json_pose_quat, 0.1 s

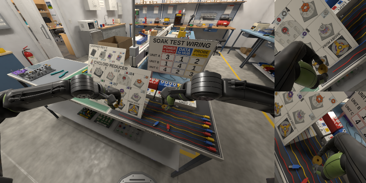R 396 -136 1049, -2 6 -100, 98 21 -1, 10, tips 15 30 124, 15 65 126, 7 45 63, -10 43 56, -22 42 51. L 428 113 1014, 1 0 -100, -87 49 -1, 10, tips 15 -29 124, 16 -64 125, 7 -45 63, -10 -43 56, -22 -42 51. Base. Head 0 41. Camera 106 -2 1397, 75 0 -66, 0 -100 0
{"right": {"position": [0.396, -0.136, 1.049], "rotation": [0.028, -0.628, -0.777, -0.018], "gripper": 0.010, "thumb": [0.015, 0.030, 0.124], "index": [0.015, 0.065, 0.126], "middle": [0.007, 0.045, 0.063], "ring": [-0.010, 0.043, 0.056], "little": [-0.022, 0.042, 0.051]}, "left": {"position": [0.428, 0.113, 1.014], "rotation": [0.002, -0.505, 0.863, -0.002], "gripper": 0.010, "thumb": [0.015, -0.029, 0.124], "index": [0.016, -0.064, 0.125], "middle": [0.007, -0.045, 0.063], "ring": [-0.010, -0.043, 0.056], "little": [-0.022, -0.042, 0.051]}, "base": [0.000, 0.000, 0.000], "head": [0.001, 0.721]}

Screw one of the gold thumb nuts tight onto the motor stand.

{"right": {"position": [0.396, -0.135, 1.049], "gripper": 0.000, "thumb": [0.016, 0.043, 0.120], "index": [0.017, 0.052, 0.122], "middle": [0.007, 0.044, 0.063], "little": [-0.022, 0.042, 0.050]}, "left": {"position": [0.429, 0.114, 1.014], "rotation": [0.002, -0.505, 0.863, -0.003], "gripper": 0.000, "thumb": [0.016, -0.041, 0.121], "index": [0.017, -0.052, 0.122], "ring": [-0.010, -0.044, 0.055]}, "base": [0.015, 0.055, -0.026], "head": [0.003, 0.720]}
